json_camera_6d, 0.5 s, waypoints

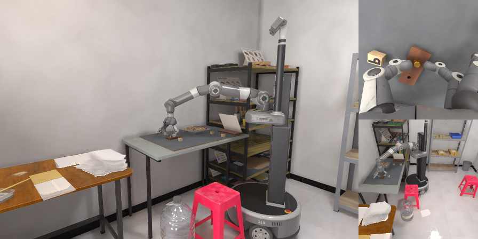R -79 144 1878, -1 98 18, -85 -10 52, 25, tips 0 -26 158, 30 125 157, 0 23 160, -30 125 157. Base. Camera 491, -1 -99 -17
{"arm": {"position": [-0.079, 0.144, 1.878], "rotation": [-0.530, 0.142, -0.836, -0.848, -0.105, 0.519], "gripper": 0.025, "thumb": [0.000, -0.026, 0.158], "index": [0.030, 0.125, 0.157], "middle": [0.000, 0.023, 0.160], "ring": [-0.030, 0.125, 0.157]}, "base": [0.000, 0.000, 0.000]}

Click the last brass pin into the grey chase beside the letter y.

{"arm": {"position": [-0.079, 0.144, 1.877], "rotation": [-0.530, 0.141, -0.836, -0.848, -0.106, 0.519], "gripper": 0.013, "thumb": [0.000, -0.020, 0.158], "index": [0.030, 0.124, 0.157], "middle": [0.000, 0.016, 0.160], "ring": [-0.030, 0.125, 0.157]}, "base": [0.000, 0.000, 0.000]}
